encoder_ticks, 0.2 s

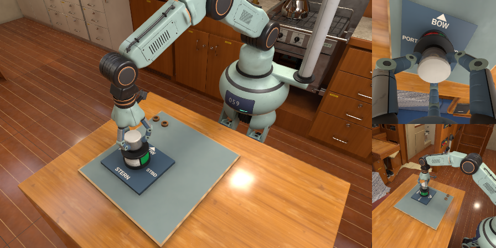R joints 11 47 61 1 66 -83, 627 -118 135, 0 0 -100, 30 95 0, 48, tips 0 -33 146, 28 16 146, -27 16 146. Torso joints 304. Base. Camera 974 342 713, -59 -43 -68, -59 81 0
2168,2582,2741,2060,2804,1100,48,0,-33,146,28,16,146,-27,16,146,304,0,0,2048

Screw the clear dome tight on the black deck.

2168,2585,2741,2060,2802,1168,33,0,-22,143,13,8,141,-13,8,141,304,0,0,2048
